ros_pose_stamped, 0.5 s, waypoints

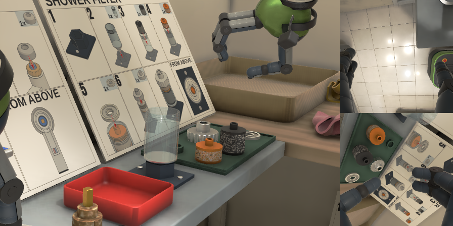R 496 -39 1027, 66 4 -75, 55 65 52, 46, tips 0 -32 130, 12 31 130, -12 31 130. L 425 582 977, 14 10 -99, -15 -98 -12, 126, tips 0 75 145, 12 -74 147, -12 -74 147. Base. Camera 105 791 1179, 50 -83 -25, -84 -53 5
right_pose: {position: {x: 0.4963, y: -0.0392, z: 1.0269}, orientation: {x: 0.386, y: 0.852, z: 0.166, w: 0.313}}
right_gripper: {position: 0.0458}
right_thumb: {thumb_x: 0.0000, thumb_y: -0.0320, thumb_z: 0.1297}
right_index: {index_x: 0.0115, index_y: 0.0309, index_z: 0.1304}
right_middle: {middle_x: -0.0115, middle_y: 0.0310, middle_z: 0.1304}
left_pose: {position: {x: 0.4254, y: 0.5816, z: 0.9766}, orientation: {x: -0.993, y: 0.079, z: -0.066, w: 0.055}}
left_gripper: {position: 0.1261}
left_thumb: {thumb_x: 0.0000, thumb_y: 0.0752, thumb_z: 0.1454}
left_index: {index_x: 0.0115, index_y: -0.0741, index_z: 0.1465}
left_middle: {middle_x: -0.0115, middle_y: -0.0741, middle_z: 0.1465}
base: {forward: 0.0000, left: 0.0000, turn_left: 0.000}

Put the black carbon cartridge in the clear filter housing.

right_pose: {position: {x: 0.4944, y: -0.0791, z: 1.0107}, orientation: {x: -0.059, y: 0.984, z: -0.006, w: 0.169}}
right_gripper: {position: 0.0464}
right_thumb: {thumb_x: 0.0000, thumb_y: -0.0327, thumb_z: 0.1292}
right_index: {index_x: 0.0115, index_y: 0.0315, index_z: 0.1307}
right_middle: {middle_x: -0.0115, middle_y: 0.0315, middle_z: 0.1305}
left_pose: {position: {x: 0.4257, y: 0.5817, z: 0.9764}, orientation: {x: -0.993, y: 0.079, z: -0.068, w: 0.055}}
base: {forward: -0.0008, left: 0.0000, turn_left: 0.000}
